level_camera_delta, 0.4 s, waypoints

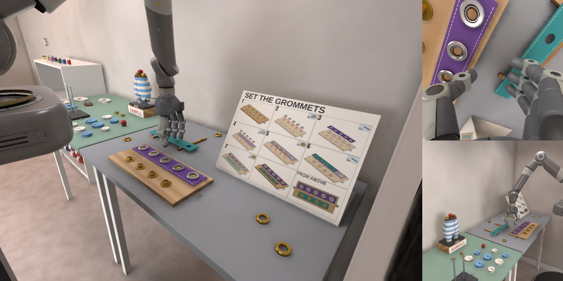R -161 366 835, 0 100 1, 26 -1 97, 59, tips 0 -42 176, 30 40 178, 0 40 178, -30 40 178. Camera 435, 1 41 91, 100 -1 0

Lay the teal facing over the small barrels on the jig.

R490514605499554501501t500500500i500500500m500500500r500501500
